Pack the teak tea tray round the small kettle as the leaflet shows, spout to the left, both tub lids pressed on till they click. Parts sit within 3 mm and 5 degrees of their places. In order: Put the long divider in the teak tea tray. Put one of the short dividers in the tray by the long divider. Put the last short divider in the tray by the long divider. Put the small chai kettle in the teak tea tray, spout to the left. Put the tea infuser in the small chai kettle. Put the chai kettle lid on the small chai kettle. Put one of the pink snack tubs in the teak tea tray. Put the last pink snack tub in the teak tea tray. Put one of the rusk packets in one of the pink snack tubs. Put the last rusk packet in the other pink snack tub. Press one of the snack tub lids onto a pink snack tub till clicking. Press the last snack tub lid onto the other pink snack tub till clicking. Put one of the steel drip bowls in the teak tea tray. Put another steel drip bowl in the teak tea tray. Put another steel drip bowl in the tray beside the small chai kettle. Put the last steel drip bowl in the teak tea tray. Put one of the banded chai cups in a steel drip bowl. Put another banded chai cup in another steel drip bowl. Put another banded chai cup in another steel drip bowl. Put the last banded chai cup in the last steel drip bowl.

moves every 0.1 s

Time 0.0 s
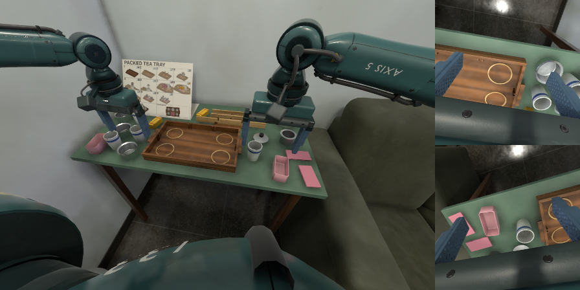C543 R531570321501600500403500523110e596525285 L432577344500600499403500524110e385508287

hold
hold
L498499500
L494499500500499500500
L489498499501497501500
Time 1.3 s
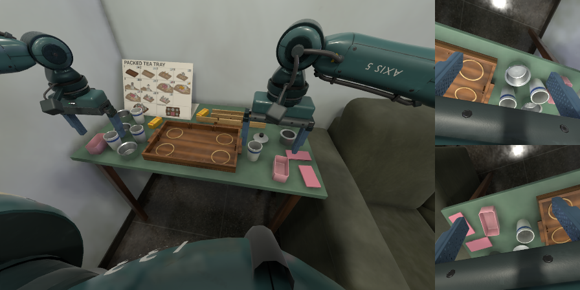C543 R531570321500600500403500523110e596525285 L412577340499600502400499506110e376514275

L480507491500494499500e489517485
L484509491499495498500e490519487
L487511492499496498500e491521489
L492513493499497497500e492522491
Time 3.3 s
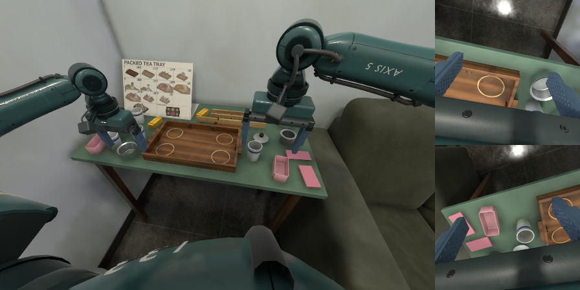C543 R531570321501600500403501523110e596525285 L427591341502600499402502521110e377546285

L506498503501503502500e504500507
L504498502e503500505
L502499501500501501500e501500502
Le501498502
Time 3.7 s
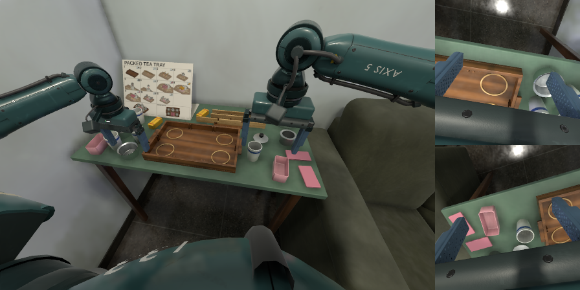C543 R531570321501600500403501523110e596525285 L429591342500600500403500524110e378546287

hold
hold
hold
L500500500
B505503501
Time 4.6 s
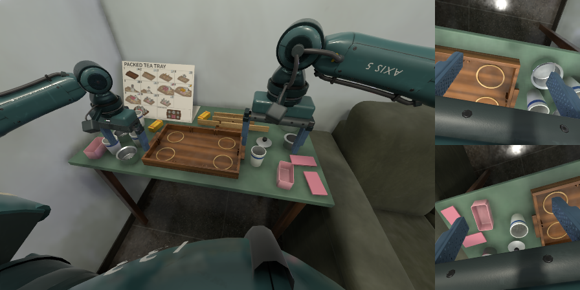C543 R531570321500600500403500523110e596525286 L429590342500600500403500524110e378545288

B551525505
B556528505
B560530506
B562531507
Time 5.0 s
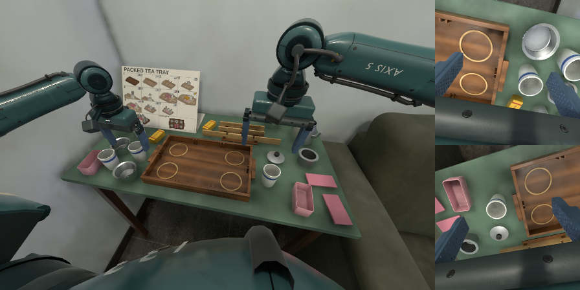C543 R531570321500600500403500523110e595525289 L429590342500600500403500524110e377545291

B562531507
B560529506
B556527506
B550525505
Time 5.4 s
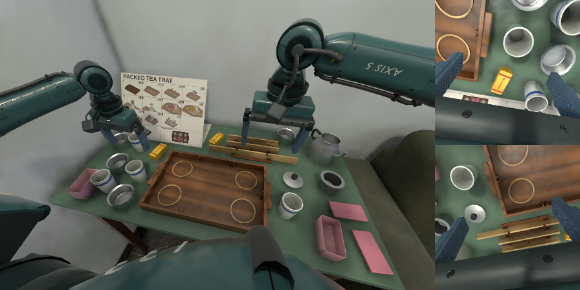C543 R531570321501600500403501523110e596525285 L429590342500600500403500524110e378545287

B543522504
B534517503
B525512503
B514507502
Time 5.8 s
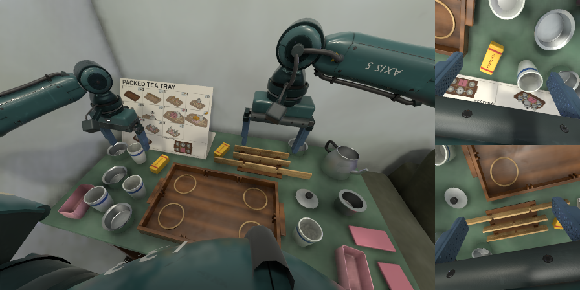C543 R531570320501600500403501523110e596525285 L429590342500600500403500524110e378545287

hold
hold
hold
hold
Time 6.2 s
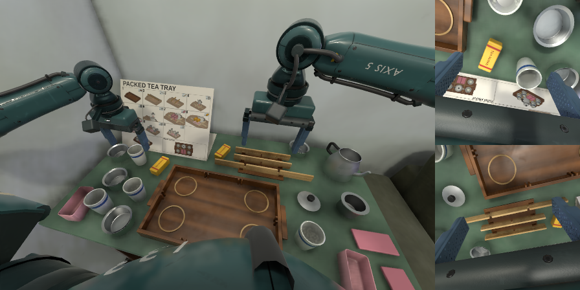C543 R531570321501600500403501523110e596525286 L429590342500600500403500524110e378545288

hold
hold
hold
R515506496500503500500 L518503501500507500460
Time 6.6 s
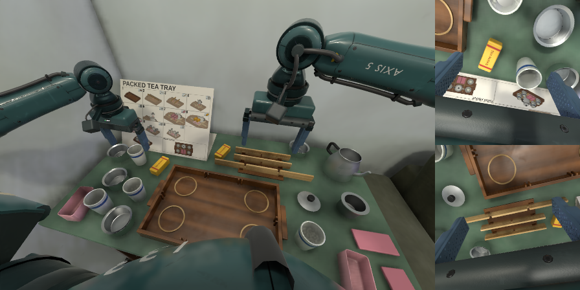C543 R532570321501600500403501523110e596525285 L429590342500600500403500524109e378545287

R531513491500507500500 L536507502500514500460
R545519488500510500500 L552510503500520500460
R550521486500511500500 L558511503500523500460
R552522485500511500500 L561511503500524500460
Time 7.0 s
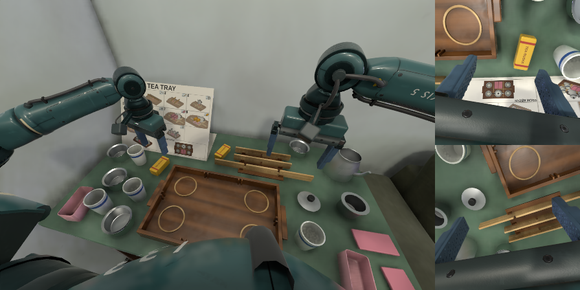C543 R550578315501600500407500537110e610530276 L451594343500600500414500552073e387550299

R553523484500512500500 L561511503500524500460
R553523484500512500500 L561511503500524500464e543508533
R552522484500512500500 L561511503500524500500
R552522485500511500500e523508457 L561511503500524500500
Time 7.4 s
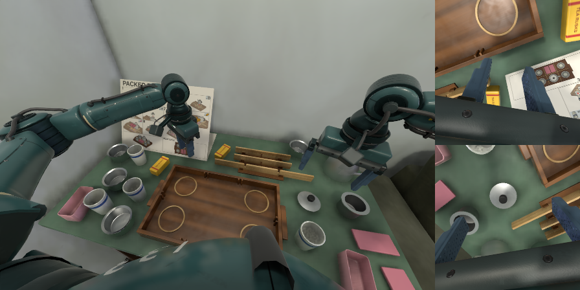C543 R569586309500600500414500551110e624536258 L473598344499600499434500575041e406554313

R552522485499511500500 L561511503500524499500
R550521486500511500500 L560511503501524499500
R546519487500510500500 L560511503501524500500
R535515490500508500500 L561511503500524500500
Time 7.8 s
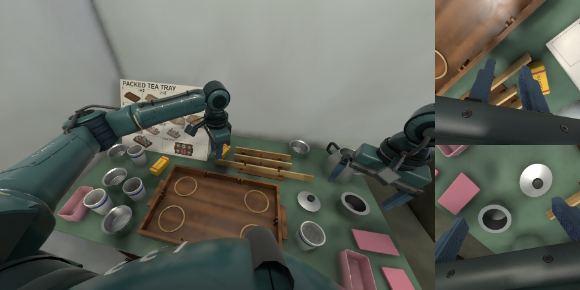C543 R592595303500600500424500564110e631539240 L501604345499600500468500595032e428557322

R524510493500505500500 L561511503500523499500
R512505496500503499500 L560511503500523499500
R504501499500501499500 L560511503500524500500
L558511504501523500500
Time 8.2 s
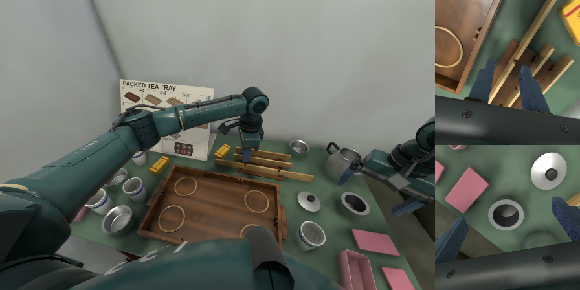C543 R596597301500600500426500567110e632540235 L527608346499600499502501600032e453557323

L554510503501521499500
L541508502500516499500
L528505502500511499500
L514503502501506500500
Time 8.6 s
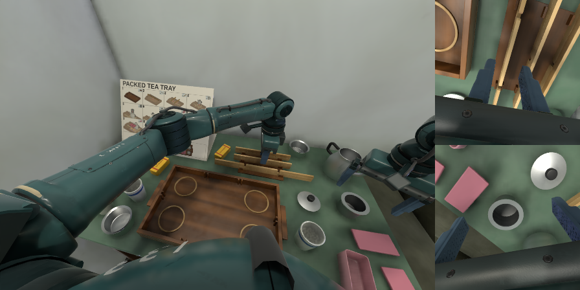C543 R596597301500600500426500567110e632540236 L542611347499600499523501597032e472556319

hold
hold
hold
L500513500500500499486
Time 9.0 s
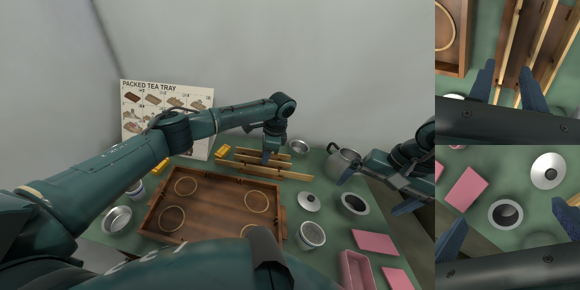C543 R596597301500600500426500567110e632540236 L543611347499600500524500597032e474556318

L501526500e502508498
L500532500e503511496
L501528500
L500523500
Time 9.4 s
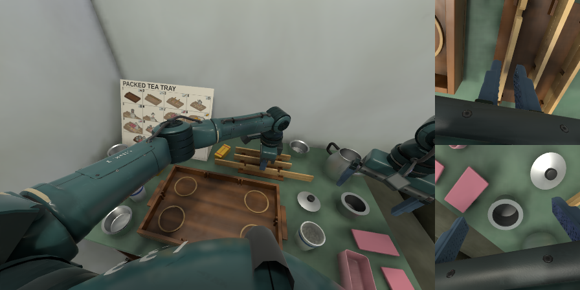C543 R596597301500600500426500567110e632540236 L543624347500600500524500597018e475560316

L500518500
L500510500
hold
hold
L500499500500500500482
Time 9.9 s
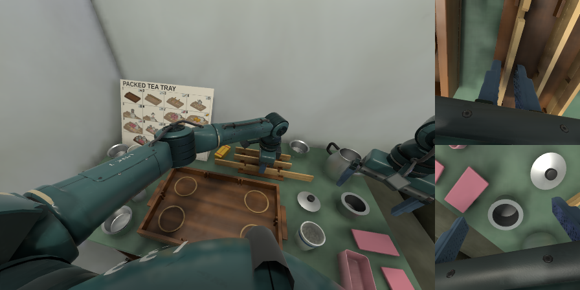C543 R596597301500600500426500567110e632540236 L543627347500600500524500597018e476563315

hold
hold
hold
hold
hold
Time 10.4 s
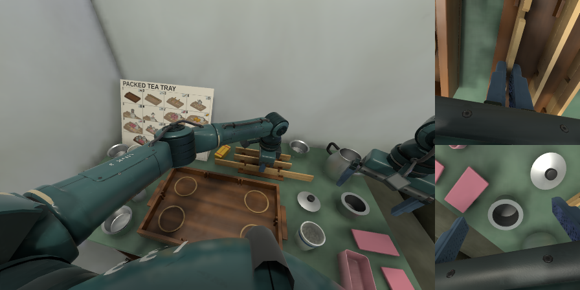C543 R596597301500600500426500567110e632540236 L543627347500600500524500597006e476563315

hold
hold
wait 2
L500484500
L498467498
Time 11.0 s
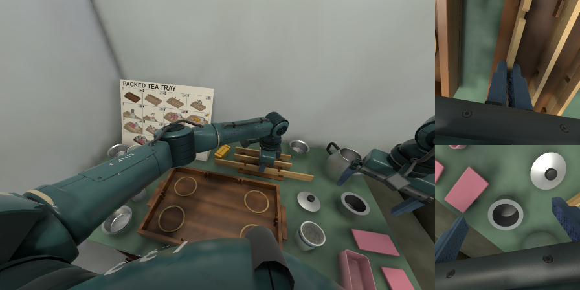C543 R596598301500600500426500567110e632540236 L543625347500600500524500597005e475562316

L489458491
L477461481
L466468472e454494515
L460475466e451496512
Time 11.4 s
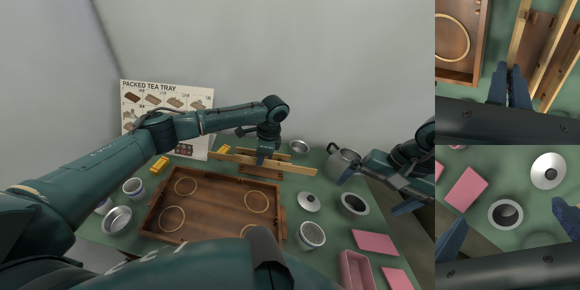C543 R596597301500600500426500567110e632540236 L535609340500600501524499597005e462557322

L456487462e451501507
R500500500 L455495460
L454499459
L454500460
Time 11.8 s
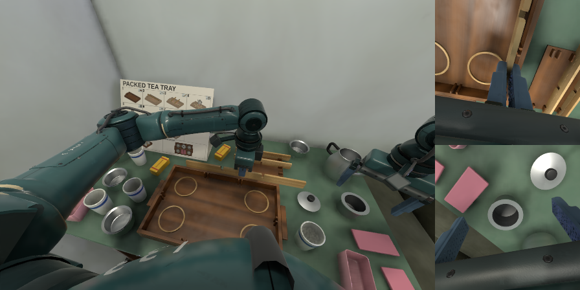C543 R596598301500600500426500567110e632540236 L516605324500600501524499597005e442559323

L456501462
L460501465
L469502472
L479503481
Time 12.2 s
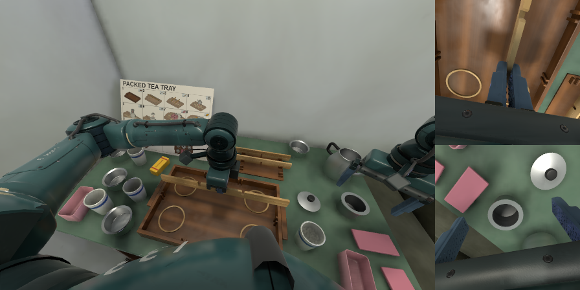C543 R596597301500600500426500567110e632540236 L500605311500600500524500597005e426561320

L489502490
hold
hold
hold
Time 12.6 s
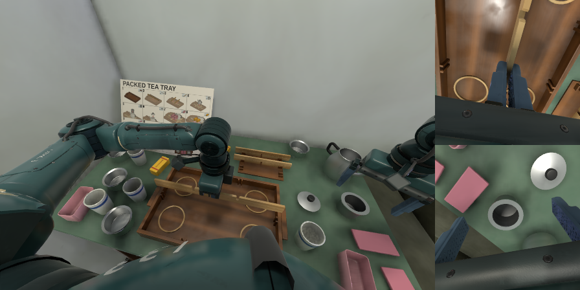C543 R596598301500600500426500567110e632540236 L497606308500600500524500597005e424562320

L500512500500500501500
L500523500
L499526500500500502500
L499522500
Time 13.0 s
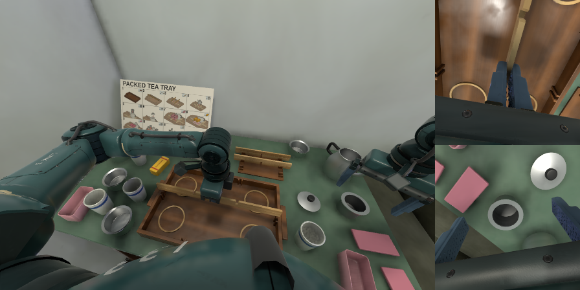C543 R596598301500600500426500567110e632540236 L497612308499600500524501597005e424565318

L500516500501500501500
L500511500
L502507500500500501500
L503505500
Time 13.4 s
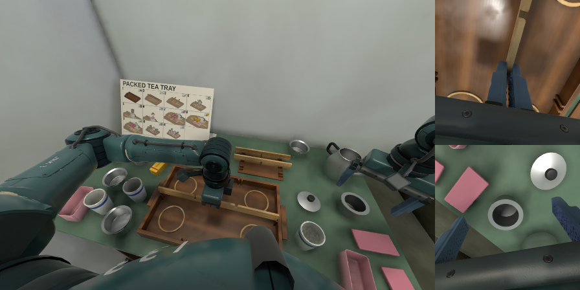C543 R596597301500600500426500567110e632540236 L497619308497600500524501597005e425567318

L503505499500500500500
L501507499500500498500
L500510499
L500512500499500498500
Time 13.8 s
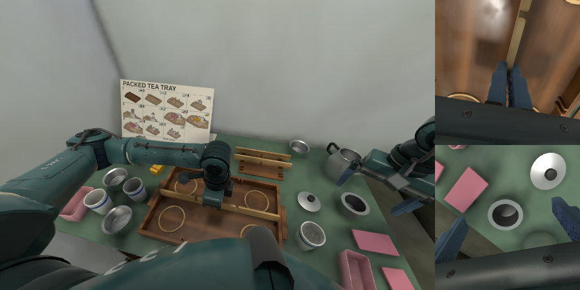C543 R596597301500600500426500567110e632540236 L498621308499600500524500597005e424569317

L500512500
L499511500
L499509500
L500506500
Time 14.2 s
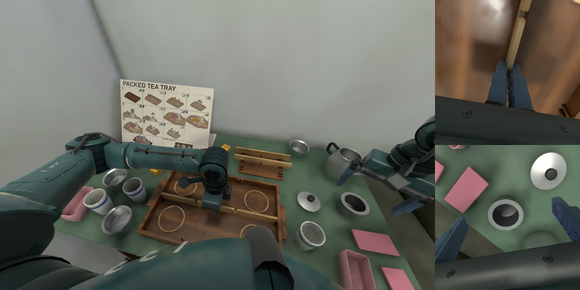C543 R596598301500600500426500567110e632540236 L498626308500600499524501597005e423571316

L500503500
L501501500500500498500
hold
hold
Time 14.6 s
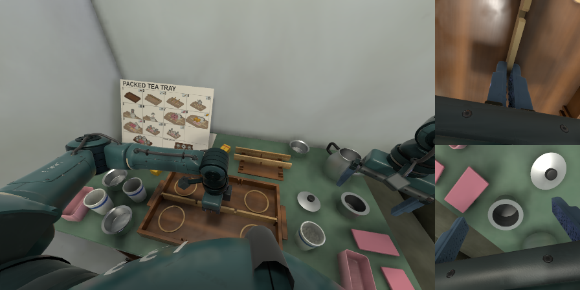C543 R596598301500600500426500567110e632540236 L498627308500600500524501597005e423571316

L500501500500500500517
hold
hold
hold
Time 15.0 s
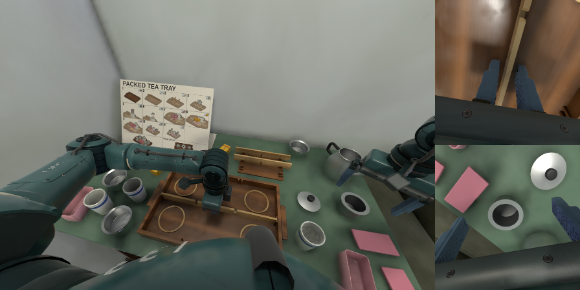C543 R596598301500600500426500567110e632540236 L498627308500600500524501597022e423571316

L500498500
L500488500
L502478503500500499500e501488506
L515475515499500497500e508486509
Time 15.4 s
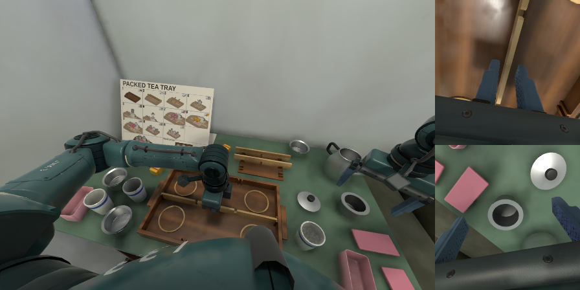C543 R596597301500600500426500567110e632540236 L498622308500600500524500597022e423569317

L528477529498500494510
L539484540498500492500
L544491545498500491500
L545494547498500491500
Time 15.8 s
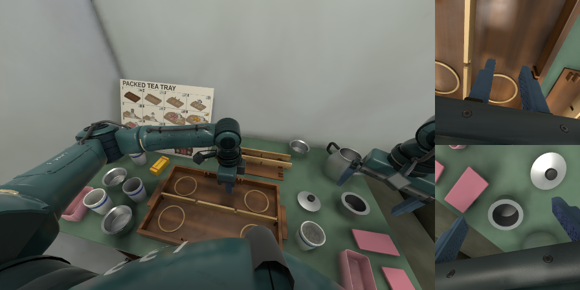C543 R596597301500600500426500567110e632540236 L512615323510599497524501597032e432565320

L546494548498500491500
L546494548498500490500
L545495547499500490500
L543495546499499491500
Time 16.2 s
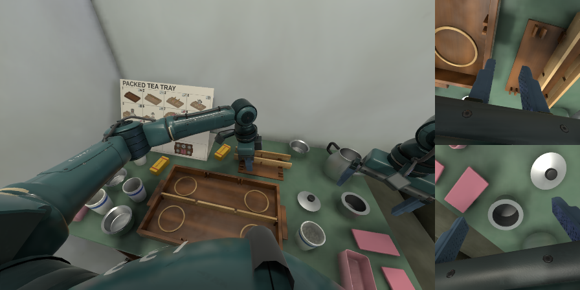C543 R596597301500600500426500567110e632540236 L531613343523597493524501597032e448564322

L541495543499499492500
L533496533499500493500
L523498523500500495500
L511500513501500497500
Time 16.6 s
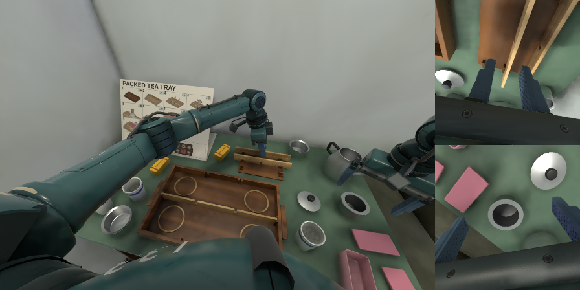C543 R596597301500600500426500567110e632540236 L545611357532594491524501597032e465561320

hold
L500500501
hold
hold
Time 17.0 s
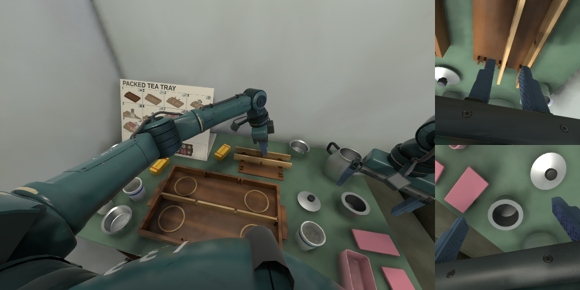C543 R596597301500600500426500567110e632540236 L546611358533594492524500597032e466560320

hold
L507512498500500500486
L514525497
L516531496
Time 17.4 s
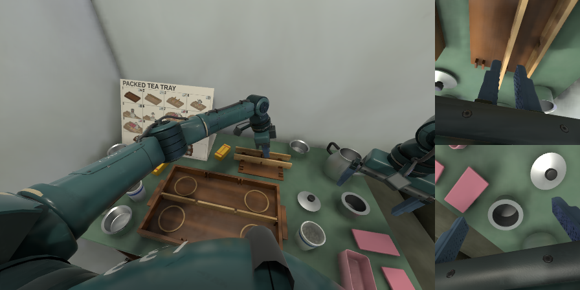C543 R596597301500600500426500567110e632540236 L550617357533594492524500597018e469562318

L511528497
L506524499
L502520500
L500511500
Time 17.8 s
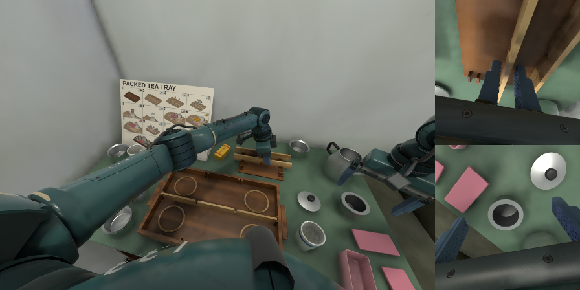C543 R596597301500600500426500567110e632540236 L552627356533594492524500597018e475565315

hold
L500500500
hold
L500500500500500500482
hold
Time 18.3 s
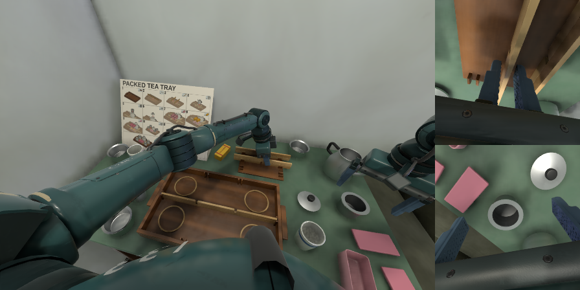C543 R596597301500600500426500567110e632540236 L552627356533594492524500597016e475566315

hold
hold
hold
hold
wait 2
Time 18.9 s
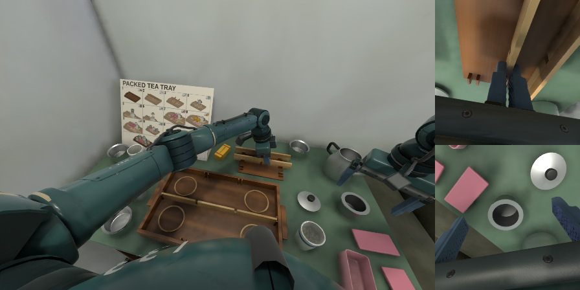C543 R596597301500600500426500567110e632540236 L552627356533594492524500597005e475566315

L500484500e495490506
L498467499500501500500e490485511
L489459492500507500500
L478464482500515500500
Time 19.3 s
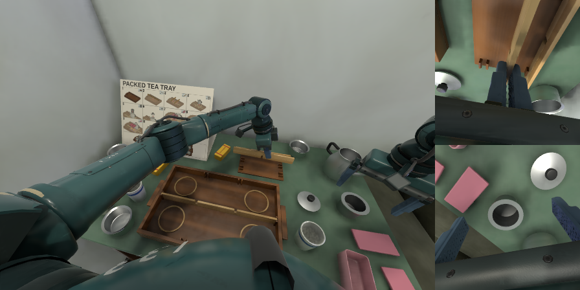C543 R596597301500600500426500567110e632540236 L549615354533594490530500595005e470562318

L464475473500523500500
L455486467499529500500
L450494463499532500500
L450497462499533500500
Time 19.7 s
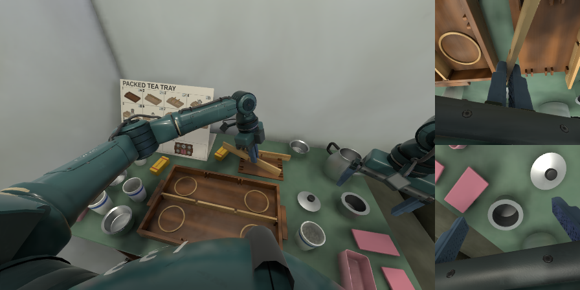C543 R596597301500600500426500567110e632540236 L531609341526594478565499576005e450564322

L449498462499533501500e456503499
L449499463499533501500e459499498
L448498463499533500500
L448499463499533500500
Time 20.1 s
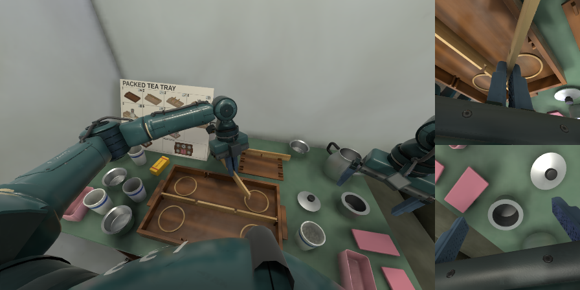C543 R596597301500600500426500567110e632540236 L509608326514594468592500539005e433564321

L448499463499533500500
L449499464500533501500
L451499466500531501500
L455500469499528501500
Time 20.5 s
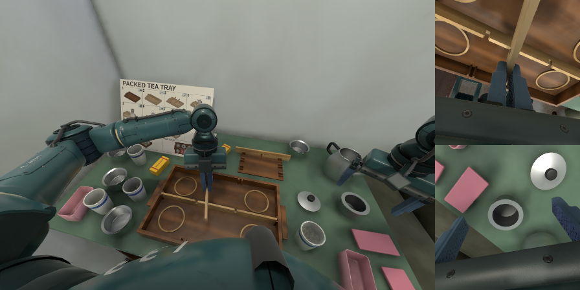C543 R596597301500600500426500567110e632540236 L489607311499594466600500495005e418564317

L465502476499522501500
L476504484499516500500
L488503492
hold
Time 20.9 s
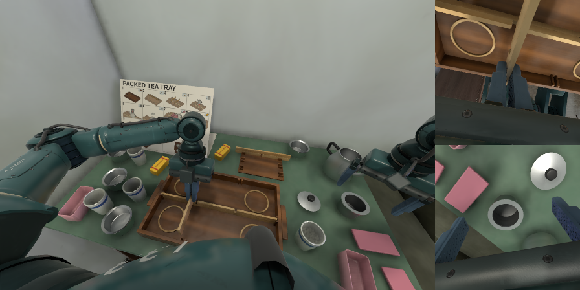C543 R596597301500600500426500567110e632540236 L480608306492594466597500477005e411564314

hold
hold
L500509500501501500500
L500518501503501500500
L500521501504500499500
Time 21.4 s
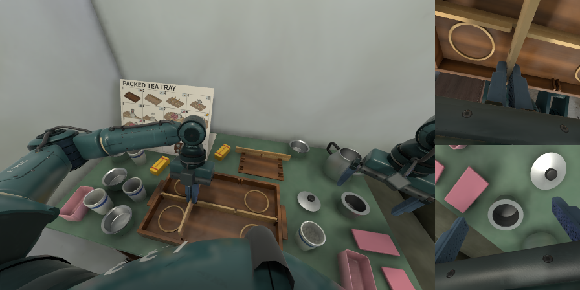C543 R596597301500600500426500567110e632540236 L480612306492594467597500476005e411565313

L500518501
L500514500502500499500
L500510500502500500500
L500506498
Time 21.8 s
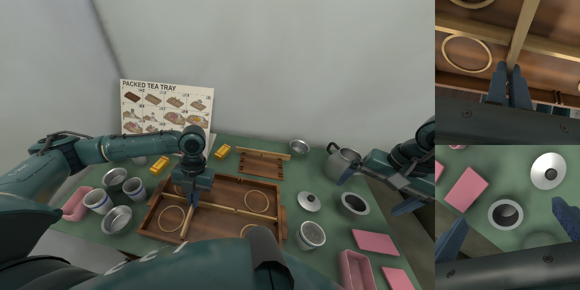C543 R596597301500600500426500567110e632540236 L480618306493595471597500476005e410567312

L499505497
L499505498499500500500
L499507499498500500500
L500509500496500501500
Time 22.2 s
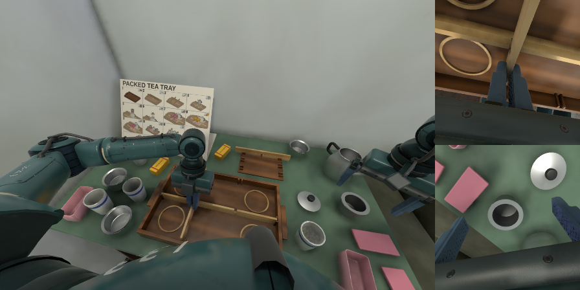C543 R596597301500600500426500567110e632540236 L480620305493595470597500476005e409568311

L500511500496500501500
L500512500497500501500
L500511501
L500509501
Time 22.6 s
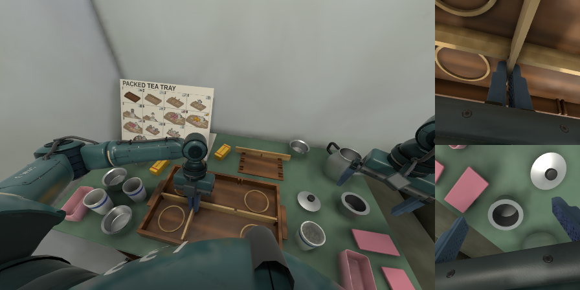C543 R596597301500600500426500567110e632540236 L480625305491594466597500476005e411570311

L500507501
hold
L500501500
hold
hold
L500500500
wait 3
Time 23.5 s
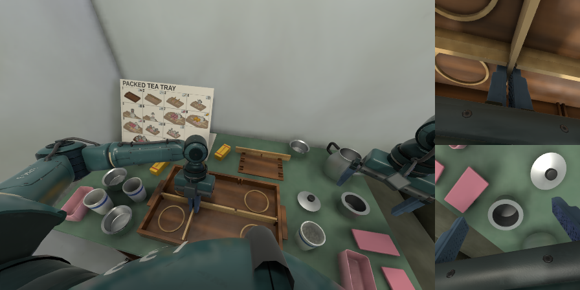C543 R596597301500600500426500567110e632540236 L480626305491594466597500476005e411571311

R490503515500507500460 L500500500500500500517
R480506532500515500460
R471509545500520500460
R467510550500523500460 L500498500
